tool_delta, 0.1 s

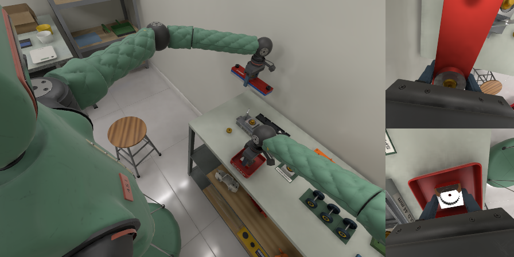R 297 758 374, 0 100 0, -77 0 -64, 56. L 350 632 803, 0 100 0, -81 0 -59, 58. Base. Camera 788, 3 81 59, 100 -3 0

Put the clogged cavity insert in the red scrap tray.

R499500500501499500516 L500500494500500500486 B500500500
